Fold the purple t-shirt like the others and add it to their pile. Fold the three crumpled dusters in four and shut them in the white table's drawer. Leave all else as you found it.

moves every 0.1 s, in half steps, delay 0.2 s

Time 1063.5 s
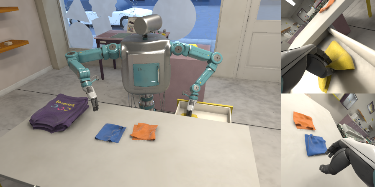C529 R421668522500600500544500410040t515519624i522574625m504574625e372615605 L583724562499600497533503594019t515470624i521436625m504436625e638632622

Lt500505500i500495500m500495500
L500500498t500503500i500497500m500498500
Lt500506500i500495500m500495500
L500500500t500503500i500497500m500497500
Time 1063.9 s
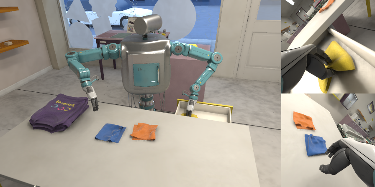C529 R421668522500600500544500410040t515519624i522574625m504574625e372615605 L583723562499600498533502594026t515474624i521432625m504432625e638632622

Lt500506500i500495500m500494500
Lt500503500i500497500m500497500
L500500500502500500500t500506500i500494500m500494500
Lt501503500i500497500m500498500
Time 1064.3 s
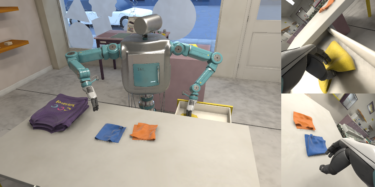C529 R421668522500600500544500410040t515519624i522574625m504574625e372615605 L583723562499600498533502594037t515479624i521427625m504427625e638632622

Lt501506500i500494500m500494500
Lt500503500i500498500m500498500
Lt500506500i500494500m500494500
Lt500502500i500498500m500498500
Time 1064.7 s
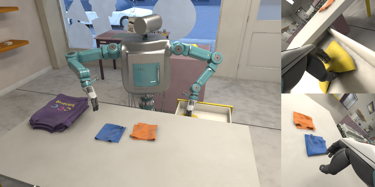C529 R421668522500600500544500410040t515519624i522574625m504574625e372615605 L583723562499600499533501594048t515485624i521421625m504421625e638632621

Lt500506500i500494500m500494500
hold
hold
hold
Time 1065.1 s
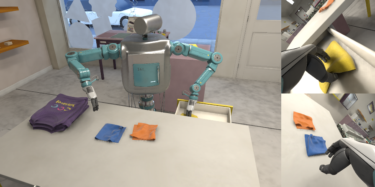C529 R421668522500600500544500410040t515519624i522574625m504574625e372615605 L583723562499600499533501594057t515489624i521417625m504417625e638632621

hold
L500492498
L500486498
L500482496500500498500
L500484496
